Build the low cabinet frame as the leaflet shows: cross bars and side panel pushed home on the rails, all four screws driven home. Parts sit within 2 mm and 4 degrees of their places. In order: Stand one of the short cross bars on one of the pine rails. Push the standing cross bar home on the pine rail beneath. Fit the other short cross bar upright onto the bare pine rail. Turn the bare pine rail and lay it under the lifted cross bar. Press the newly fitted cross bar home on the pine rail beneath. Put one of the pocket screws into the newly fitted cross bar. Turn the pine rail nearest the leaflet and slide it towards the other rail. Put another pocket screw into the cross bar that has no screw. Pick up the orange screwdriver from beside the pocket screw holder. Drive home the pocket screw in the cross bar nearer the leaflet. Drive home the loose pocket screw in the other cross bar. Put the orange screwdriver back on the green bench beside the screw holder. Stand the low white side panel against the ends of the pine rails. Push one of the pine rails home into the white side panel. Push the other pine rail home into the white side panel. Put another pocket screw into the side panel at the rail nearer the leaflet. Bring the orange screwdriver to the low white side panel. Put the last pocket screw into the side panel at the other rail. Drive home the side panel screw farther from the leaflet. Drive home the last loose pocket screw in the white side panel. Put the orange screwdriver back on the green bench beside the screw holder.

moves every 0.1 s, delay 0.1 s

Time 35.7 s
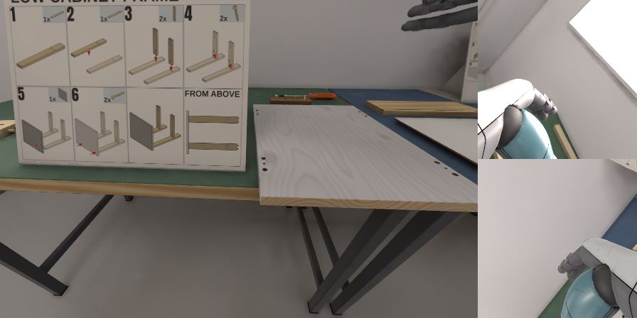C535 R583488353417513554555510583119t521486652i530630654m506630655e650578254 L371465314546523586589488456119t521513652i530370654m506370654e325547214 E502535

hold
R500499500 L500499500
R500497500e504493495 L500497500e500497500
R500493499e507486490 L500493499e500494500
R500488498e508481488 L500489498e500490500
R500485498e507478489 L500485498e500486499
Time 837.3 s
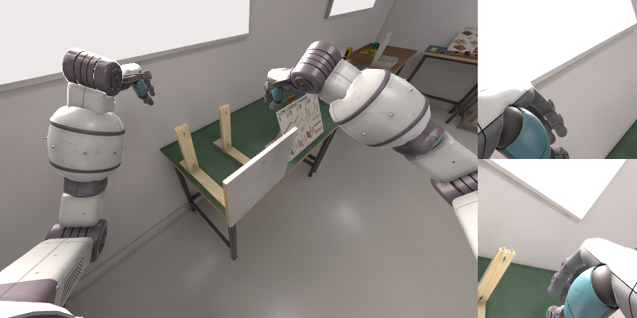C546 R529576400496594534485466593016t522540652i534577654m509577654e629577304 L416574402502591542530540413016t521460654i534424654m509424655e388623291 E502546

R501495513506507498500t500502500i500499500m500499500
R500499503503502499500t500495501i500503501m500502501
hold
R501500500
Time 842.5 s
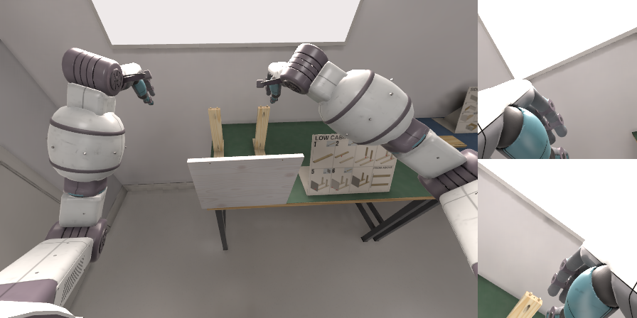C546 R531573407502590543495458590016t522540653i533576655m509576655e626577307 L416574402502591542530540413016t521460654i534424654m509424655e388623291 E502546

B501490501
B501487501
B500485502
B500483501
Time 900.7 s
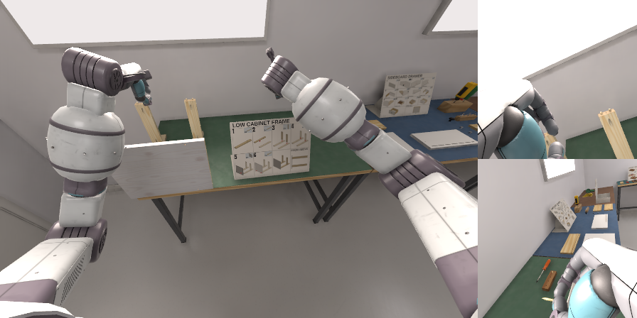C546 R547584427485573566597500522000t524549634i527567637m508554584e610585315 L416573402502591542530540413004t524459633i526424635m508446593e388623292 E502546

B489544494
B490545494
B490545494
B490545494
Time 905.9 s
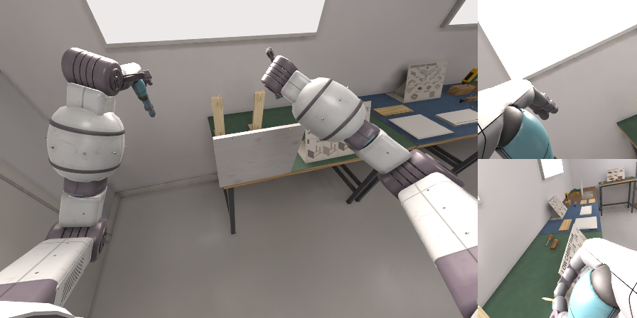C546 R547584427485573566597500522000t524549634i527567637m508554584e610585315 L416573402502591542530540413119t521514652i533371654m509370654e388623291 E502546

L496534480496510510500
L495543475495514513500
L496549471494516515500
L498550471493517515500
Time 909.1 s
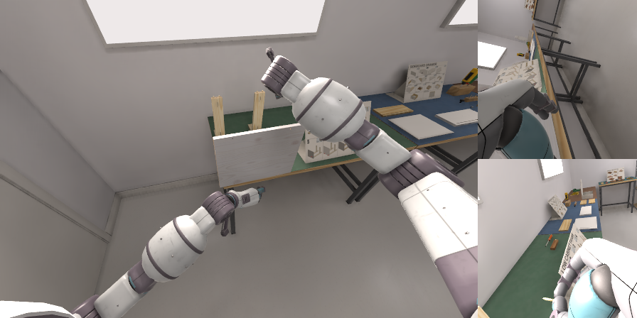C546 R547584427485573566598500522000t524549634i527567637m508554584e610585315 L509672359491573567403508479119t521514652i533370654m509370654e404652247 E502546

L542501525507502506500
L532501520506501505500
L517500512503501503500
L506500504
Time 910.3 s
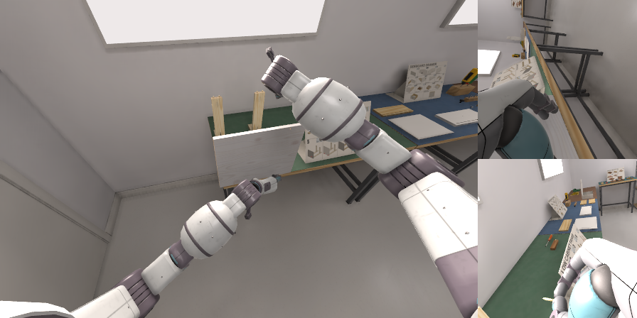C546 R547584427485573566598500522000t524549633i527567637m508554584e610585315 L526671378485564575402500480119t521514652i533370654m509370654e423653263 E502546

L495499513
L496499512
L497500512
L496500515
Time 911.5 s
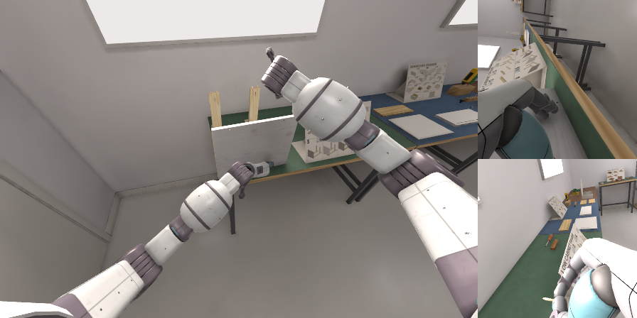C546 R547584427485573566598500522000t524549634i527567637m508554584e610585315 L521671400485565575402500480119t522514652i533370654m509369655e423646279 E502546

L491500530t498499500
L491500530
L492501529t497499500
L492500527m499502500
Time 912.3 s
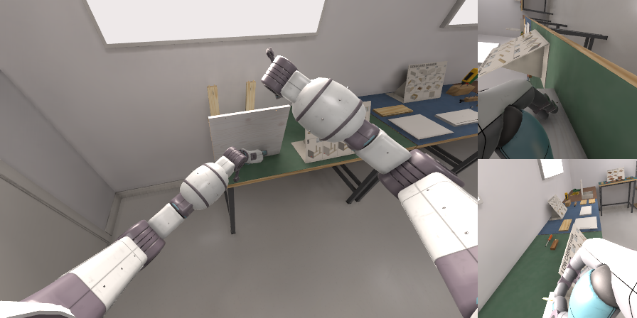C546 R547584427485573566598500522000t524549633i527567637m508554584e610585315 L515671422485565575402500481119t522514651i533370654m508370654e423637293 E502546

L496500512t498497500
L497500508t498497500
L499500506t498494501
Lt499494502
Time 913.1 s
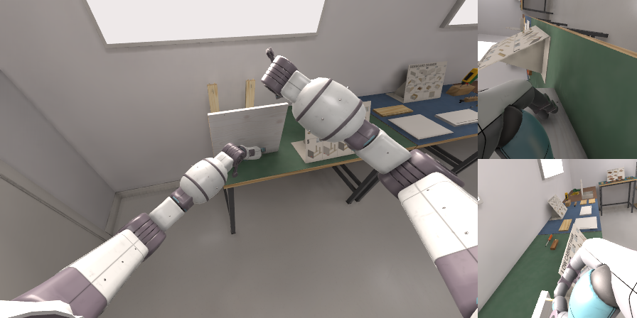C546 R547584427485573566597500522000t524549633i527567637m508554584e610585315 L514671427485565575402499481119t522510652i533370654m509370654e423635297 E502546

hold
hold
R501512498 L498501497
R501524496 L496501493501500499500
R502540494e505519488 L492502489502499498500
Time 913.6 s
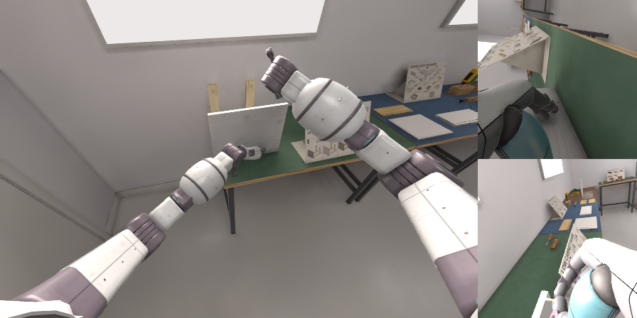C546 R547585427485573567597500522000t524549633i527567637m508554584e610586315 L514671427486564575402500481119t522509652i533370654m509371655e423635297 E502546

R501546494e506520487 L488501488503498497500t501504500m500499500
R501551496499500500500e504520487 L483500489504498496500t501505500
R499552500498499499500e499519489 L482501492504498496500
R498553503497499499500e496518491 L480501495505497496500
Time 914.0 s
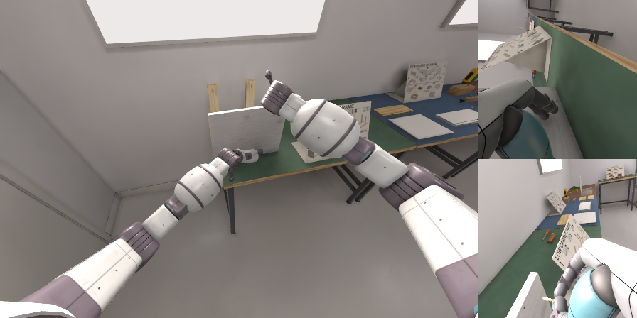C546 R547602424485574566597500522000t524549633i527567637m508554584e612594310 L509671422487563577402504480119t521512652i533370654m509370655e418639290 E502546

R498553504497499499500e495518492 L481502496505497496500
R499554503497499500500e495518492 L483504495504497496500
R499552503498499500500e494517493 L487501497503498497500
R499550503498499499500i501496497m500500501e492515494 L493500498
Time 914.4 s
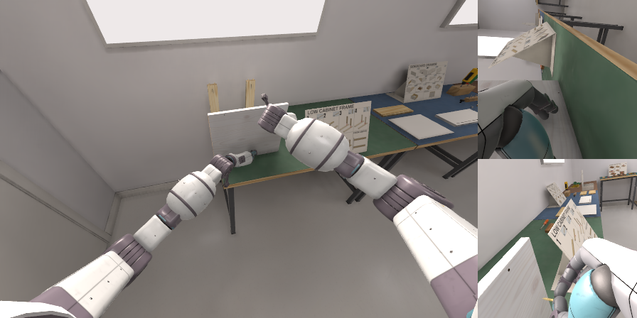C546 R547624425485577562597500524000t524549633i527567637m508554584e610601306 L502672420487559580404511476119t521514652i533370654m509370655e414642282 E502546

R498553503497499499500t501503499e491516494
R498553504497499499500m500500499e489515495
R498553504497499499500t501504498i501495497m500501498e488515496
R499553504496499499500m500501497e486514498
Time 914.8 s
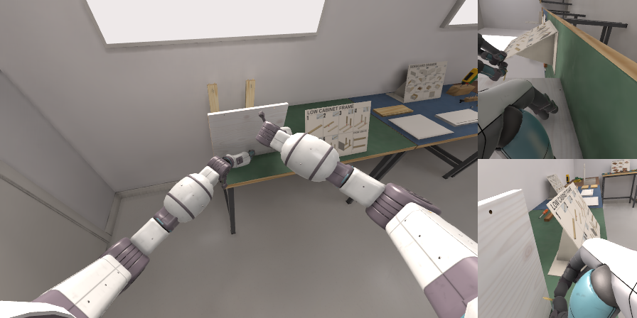C546 R546645427485579559597500525000t524549634i528567636m508554585e606607304 L500672420488558581404513476119t521514652i533370654m509370655e413642281 E502546

R498552505495500499500e483513500
R498552506495500499500m500500498e480512502
R497549507496500499500e478511503
R498540507497500499500e481508503
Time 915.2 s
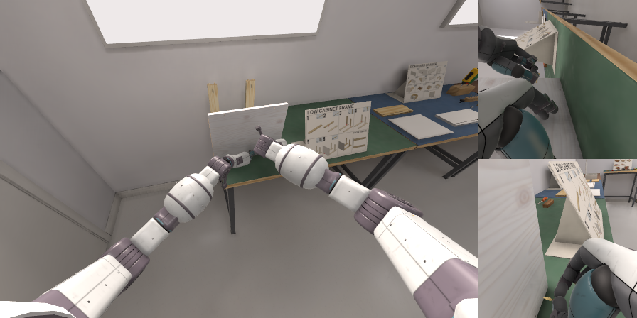C546 R545667429485583554597500526000t524549634i528567636m508555582e599612304 L500672420487558581404513476119t521514652i533370654m509370655e413643281 E502546

R498527506
R500515503
R500510501
Rt501503498i501497498
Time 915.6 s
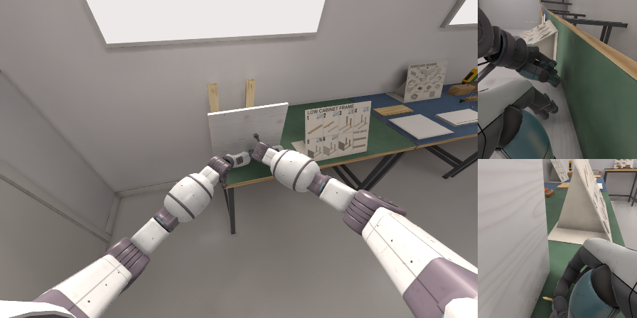C546 R545679432486585551597500526000t524548634i528567636m509555581e593615305 L500672420487558581404513476119t521514652i533370654m509370655e413643281 E502546

Rt501503499m500500502
R500500500m500500503
hold
Rm500500502
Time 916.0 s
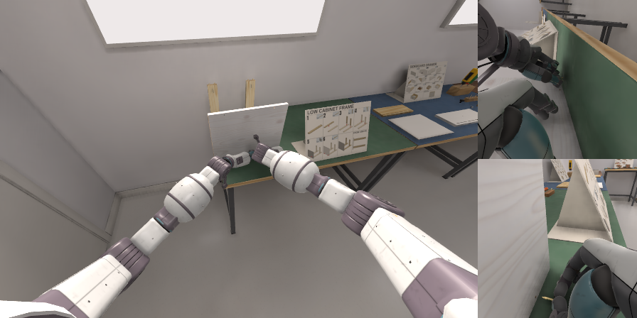C546 R545680432486585552597500526000t525549634i528567636m508555583e592615305 L500672420487558581404513476119t521514652i533370654m509370655e413643281 E502546

hold
R500500502499500504500 L499500499503503499500
R500501503497500508500 L498501497505507498500
R501502504497500511500 L495502496507510497500
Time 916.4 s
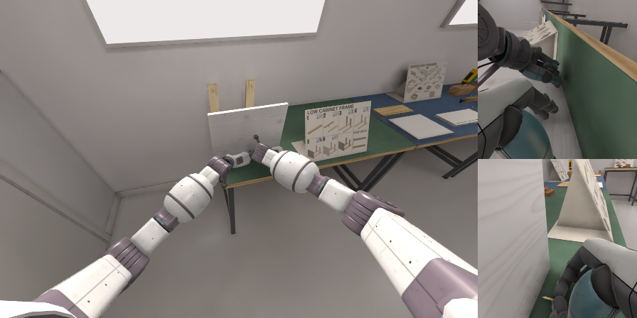C546 R545681432485584551597502526000t525549634i528567636m508555584e592616305 L500672420489557582404514477119t521514652i533370654m509370655e412642281 E502546

R501502504497500511500 L495502496507511497500
R501503504497500512500 L495503495507511497500
R500502505497500511500 L496503496506510497500
R501501503498500508500 L496502498504507498500
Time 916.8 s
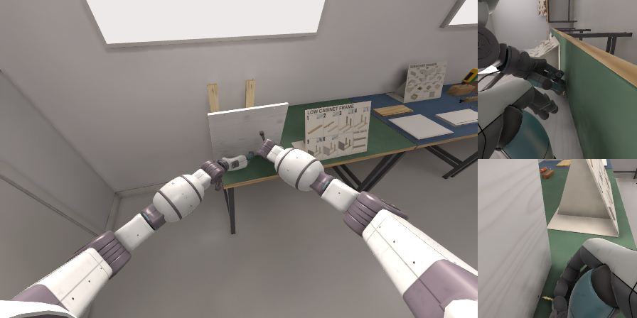C546 R545682433472583547595517525000t525549634i528567636m508555585e594616304 L499672418502549587402519492119t521514652i533370654m509370655e399635284 E502546

Re503497501
hold
hold
hold
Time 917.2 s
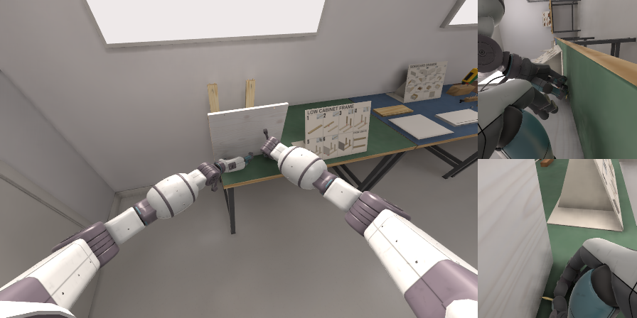C546 R544682434466582546594524525000t525549634i528567636m508555585e595615304 L498673418508545589402521498119t521514652i533370654m509370655e393629288 E502546

R499499501496502499500 L500500500
R498498501493503498500
R496499502492504498500
R498502501493503498500
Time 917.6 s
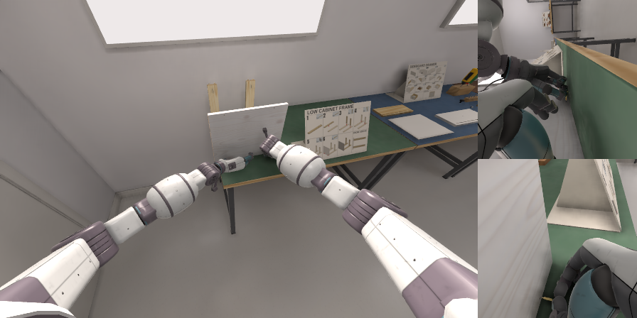C546 R544681434468584543594525522000t525549634i528567636m508555585e593614306 L498673418508546589402521499119t521514652i533370654m509370655e393629288 E502546

R499501501495502499500
hold
hold
hold
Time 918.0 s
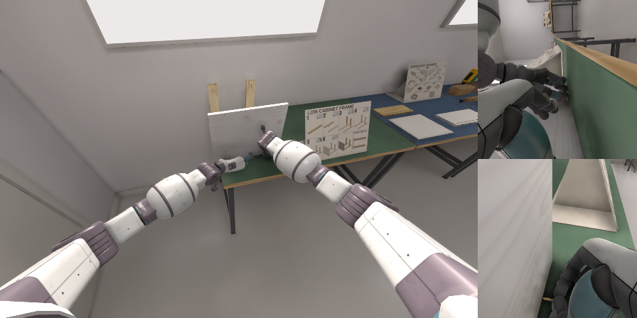C546 R544682434471588538595525517000t525549634i528567636m508555585e589613309 L498673418508546589402521499119t521514652i533370654m509370655e393629288 E502546

hold
R500498500
R500497500
hold
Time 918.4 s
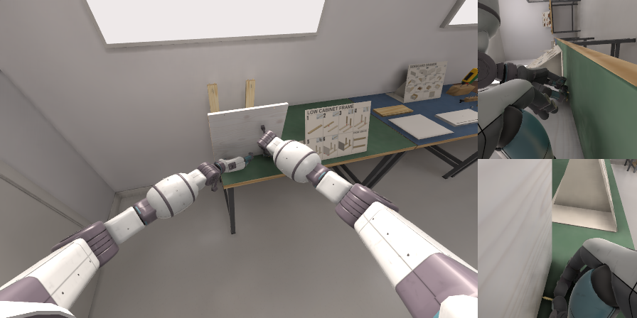C546 R544682434471588538595524517000t525549634i528567636m508555585e589613309 L498673418508546589402521499119t521514652i533370654m509370655e393629288 E502546

hold
R499500502501500500500
R499500503
R499500504501500500500
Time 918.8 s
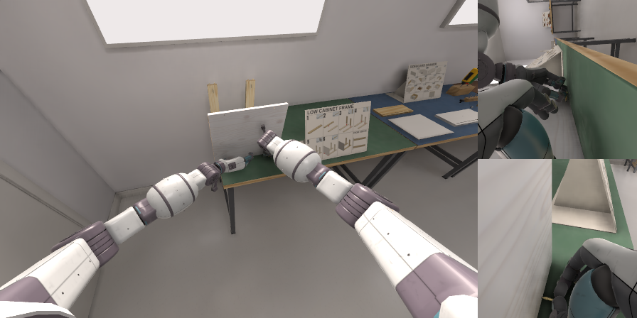C546 R544681435471588538595524517000t525549634i528567636m508555585e589613309 L498673418508546589402521499119t521514652i533370654m509370655e393629288 E502546

R499500503501500500500t501504498i500497499m500500501
R499500502
hold
hold
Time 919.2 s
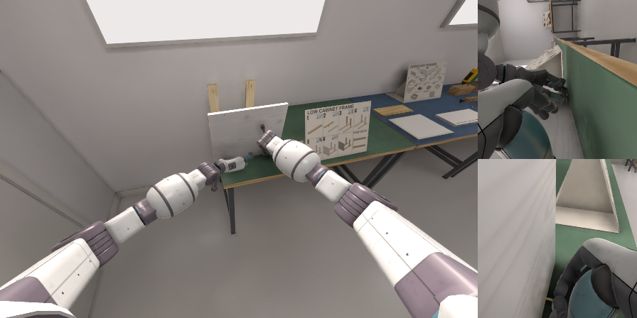C546 R543681436471587539595524518000t525549634i528567636m508555585e588613309 L498673418508546589402521499119t521514652i533370654m509370655e393629288 E502546

R500500501501500500500
R499500503
R499500504502500501500
R499499504503500501500
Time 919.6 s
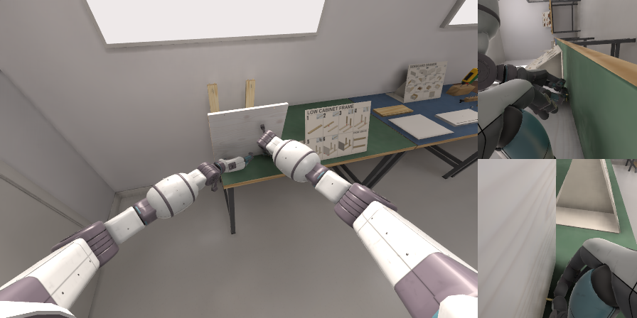C546 R543681436471587540595524518000t525549634i528567636m508555585e588613310 L498673418508546589402521499119t521514652i533370654m509370655e393629288 E502546

R499500503503500501500
R499500503503500501500
R499500503
R499501502501500500500
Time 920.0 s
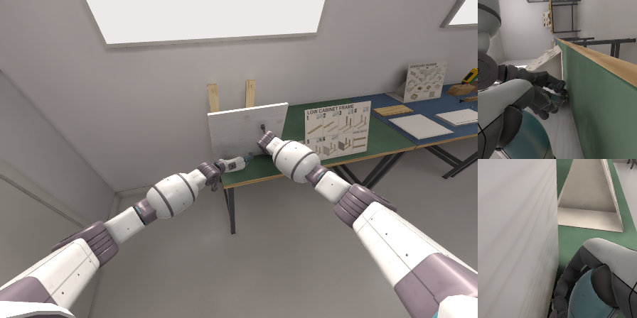C546 R543681438469585543595525519000t525549634i528567636m508555585e588613309 L498673418508546589402521499119t521514652i533370654m509370655e393629288 E502546

hold
hold
hold
Rt500502499i500499499
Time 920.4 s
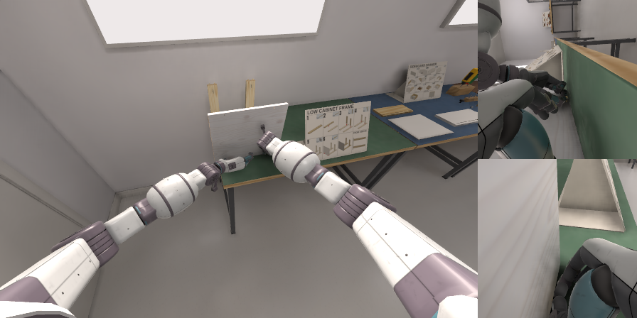C546 R543681439469584544595525519000t525549634i528567636m508555585e588613309 L498673418508546589402521499119t521514652i533370654m509370655e393629288 E502546

Rt499500500i500500501
Rt500499500i500501500
Rt500497500i500503500m500500502
Rt500494500i499506499m500500503
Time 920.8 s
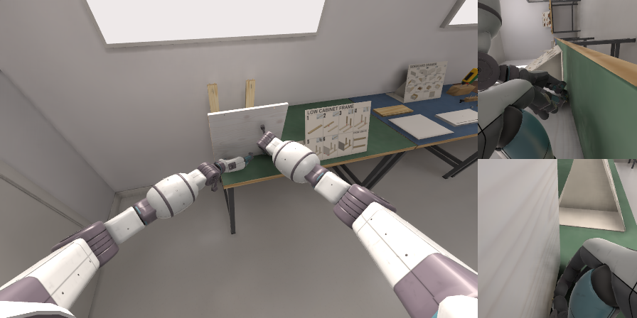C546 R543681439469584544595525519000t524549634i528567637m508555585e588613309 L498673418508546589402521499119t521514652i533370654m509370655e393629288 E502546

Rt500491500i499508499m500499505
Rt500493500i499507499m500500505
Rt500496500m500500503
Rm500500502
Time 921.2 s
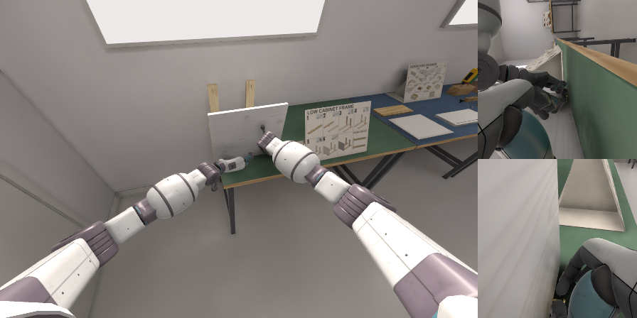C546 R543681439469584544595525519003t525541634i527575636m508554590e588613309 L498673418508546589402521499119t521514652i533370654m509370655e393629288 E502546

hold
Rm500500501
R501499500m500500501
R501497499
R501495497
R501495493
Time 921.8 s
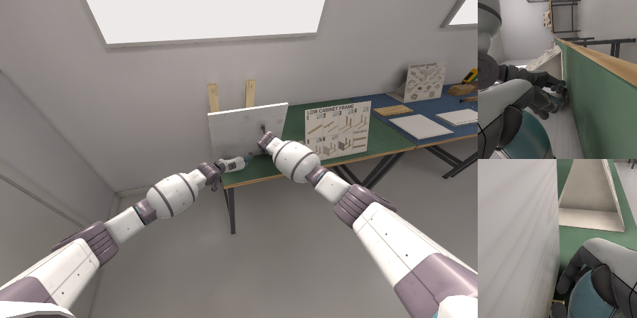C546 R543680438469584544595525519005t524540634i526577635m508554593e588613309 L498673418508546589402521499119t521514652i533370654m509370655e393629288 E502546

R501497486e513501494
R501499486
R500500491
R499500498
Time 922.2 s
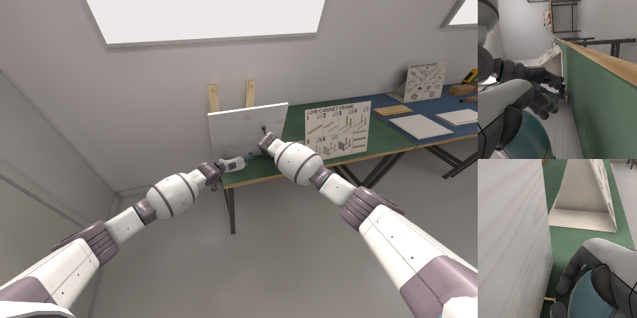C546 R543679434470584544595524519005t524540634i526577635m508554593e592614307 L498673418508546589402521499119t521514652i533370654m509370655e393629288 E502546

hold
hold
R494504498
R489507497
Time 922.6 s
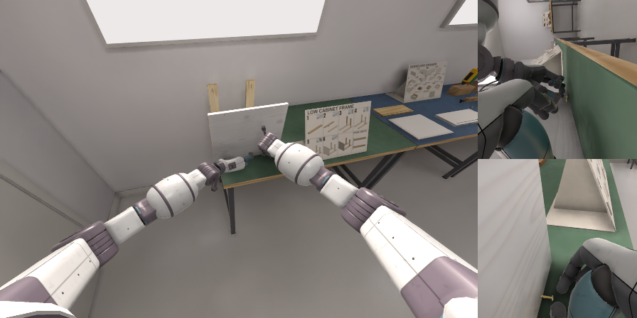C546 R543679433469584544595525519005t524540634i526577635m508554593e593614306 L498673418508546589402521499119t521514652i533370654m509370655e393629288 E502546

R490509499
R495506503
R498504504
R499503504 L500501500
